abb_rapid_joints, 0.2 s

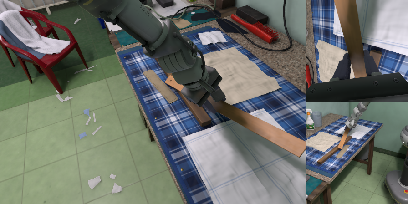R joints 1 56 -18 91 -25 11 -54, 633 -208 87, 34 -38 -86, -86 25 -45, 35. Torso joints 138. Camera 217 -297 544, 54 41 -73, 52 -85 -9
MoveAbsJ [0.7,56.5,-18.1,90.6,-24.5,11.2,-54.3], vmax, fine, tool0;
g_MoveTo 34.8;
Set_torso [137.8];

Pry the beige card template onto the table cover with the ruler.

MoveAbsJ [-2.6,59.4,-16.7,82.0,-23.0,18.5,-52.5], vmax, fine, tool0;
g_MoveTo 0.2;
